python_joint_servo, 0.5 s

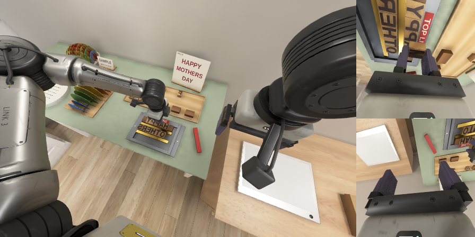R joints 117 31 -85 120 120 -94 91, 360 -79 319, 0 0 -100, 0 100 0, 94. L joints 108 44 -120 120 92 -69 -17, 442 196 76, 0 0 -100, 100 2 0, 31. Torso joints 297. Camera 220 23 568, 44 17 -88, 36 -93 0
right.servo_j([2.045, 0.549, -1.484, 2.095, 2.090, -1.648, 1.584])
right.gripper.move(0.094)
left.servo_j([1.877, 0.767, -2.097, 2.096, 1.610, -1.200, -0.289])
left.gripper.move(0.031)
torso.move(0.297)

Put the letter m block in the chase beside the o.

right.servo_j([2.047, 0.548, -1.483, 2.092, 2.092, -1.649, 1.584])
left.servo_j([1.840, 0.608, -2.083, 2.235, 1.532, -1.157, 0.024])
left.gripper.move(0.025)
torso.move(0.296)
